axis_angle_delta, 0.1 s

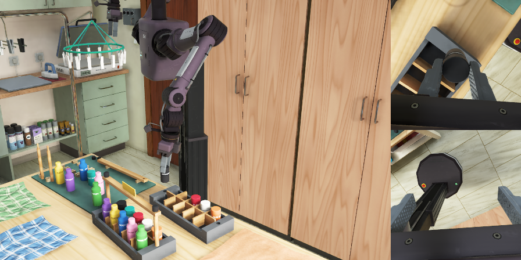R 222 -282 566, 12 6 -99, 2 -100 -6, 110. L 215 550 154, 13 -11 -98, -61 -79 0, 34. Base. Camera 636 1920 827, -35 -87 -34, -93 37 0

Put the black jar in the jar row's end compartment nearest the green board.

right position: 0.0 0.0 0.0; rotation: 1.00 0.03 0.03 0.1
left position: -2.9 2.3 -1.2; rotation: 0.17 -0.12 0.98 2.0; gripper: 3.1
base: 0.0 0.0 0.0
